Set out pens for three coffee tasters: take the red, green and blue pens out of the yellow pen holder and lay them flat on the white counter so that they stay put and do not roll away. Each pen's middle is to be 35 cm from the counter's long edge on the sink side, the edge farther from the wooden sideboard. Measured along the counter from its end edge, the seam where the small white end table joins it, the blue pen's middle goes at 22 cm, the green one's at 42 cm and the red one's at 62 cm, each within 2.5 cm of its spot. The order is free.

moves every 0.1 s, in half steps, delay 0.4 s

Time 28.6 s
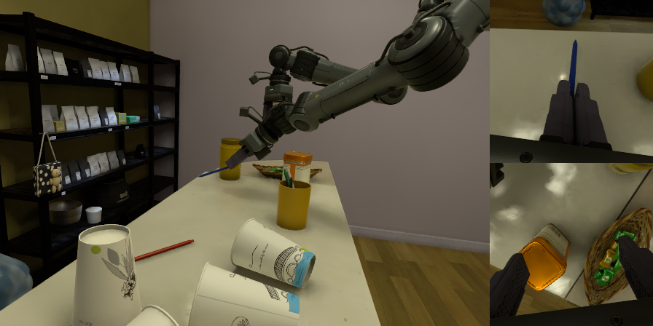C511 R525520505497599490456507589094e613484509 L491549475434569528539500592007e574475389

L512536495
L507532496
L504524499499500498517
L502514499
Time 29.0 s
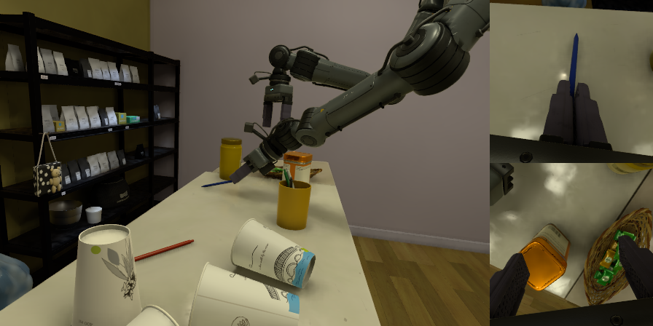C511 R525520505497599490456507589094e613483509 L494558473433569529539500592007e576477392

hold
hold
hold
hold
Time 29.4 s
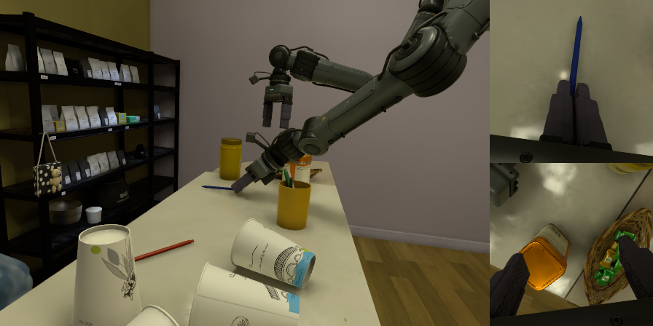C511 R525520505497599490456507589094e613483509 L496564473433569529539500592007e578478396

L499498502
hold
hold
hold
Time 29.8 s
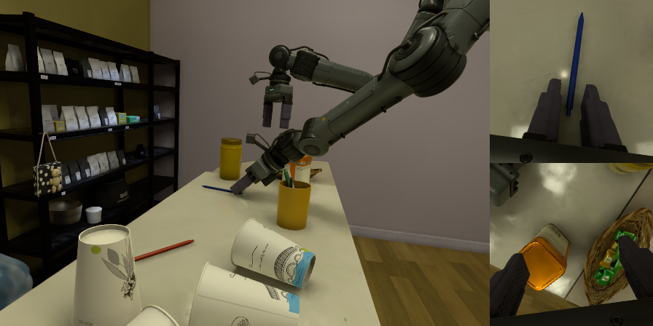C511 R525520505497599490456507589094e613484509 L496565472434569528539500592024e578478396

R500500500500500500460 L501484498
R500500500500500500460 L500466494
R500500500500500500460 L502452476500498500500e505506441
R500500500 L508440456e509504420
R501500498500500500460 L512432431501496498500
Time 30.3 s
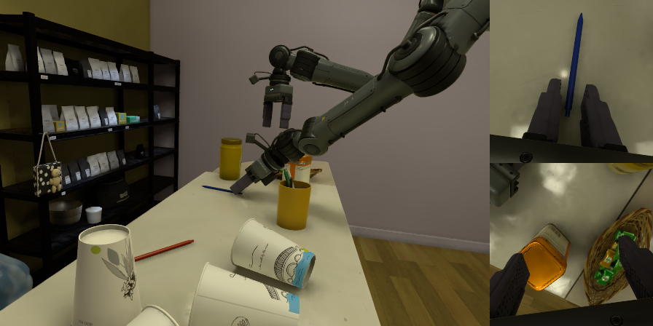C511 R525520505497599490456507589094e613484509 L496564473434570528539500592024e578478396

R499500498500500500460 L513428414499492498540
R500500500500500500467 L517432407499490498540
L517434405499490496540
L517436399499488496540
